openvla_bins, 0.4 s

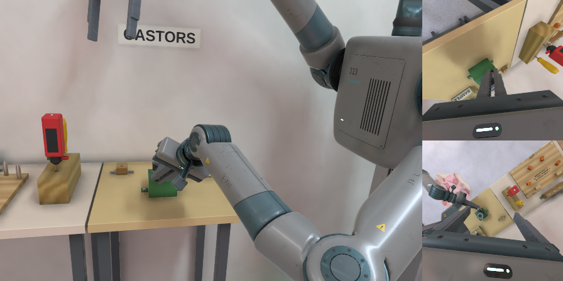R -250 -266 785, -10 99 6, -85 -12 51, 128. L -141 98 840, -54 37 76, -81 -46 -35, 9. Base. Camera 437, 6 -95 -31

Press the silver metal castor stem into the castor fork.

128 128 128 128 128 128 255 126 125 134 128 128 128 0 128 128 128
